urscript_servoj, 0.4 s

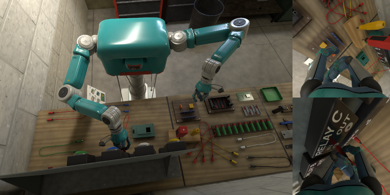R joints 78 32 -52 84 -127 80 68, 622 -74 1043, 57 17 -80, -82 16 -55, 0, tips 0 22 80, 13 0 123, 0 -7 98, -9 0 122. L joints 88 108 -77 137 -88 63 60, 384 361 1064, 44 -9 -89, 89 16 42, 0, tips 0 -22 80, 15 0 123, 0 8 97, -15 0 123. Torso joints 444. Base. Camera 715 26 1860, -42 4 -91, 7 100 1
servoj([1.3593, 0.5538, -0.9159, 1.4589, -2.2093, 1.4003, 1.1899]) # right
rq_move(255) # right
set_thumb([0.000, 0.022, 0.080]) # right
set_index([0.013, 0.000, 0.123]) # right
set_middle([0.000, -0.007, 0.098]) # right
set_ring([-0.009, 0.000, 0.122]) # right
servoj([1.5383, 1.8778, -1.3479, 2.3872, -1.5414, 1.0917, 1.0500]) # left
rq_move(255) # left
set_thumb([0.000, -0.022, 0.080]) # left
set_index([0.015, 0.000, 0.123]) # left
set_middle([0.000, 0.008, 0.097]) # left
set_ring([-0.015, 0.000, 0.123]) # left
set_torso([0.444])
set_base([0.000, 0.000, 0.0000])

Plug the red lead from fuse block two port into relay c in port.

servoj([1.3141, 0.5696, -0.8699, 1.4644, -2.1843, 1.3338, 1.1942]) # right
set_thumb([0.000, 0.024, 0.085]) # right
set_index([-0.002, 0.000, 0.116]) # right
set_middle([0.000, -0.016, 0.087]) # right
set_ring([0.006, 0.000, 0.113]) # right
servoj([1.5382, 1.8737, -1.3481, 2.3842, -1.5421, 1.0930, 1.0509]) # left
set_thumb([0.000, -0.023, 0.085]) # left
set_middle([0.000, 0.016, 0.087]) # left
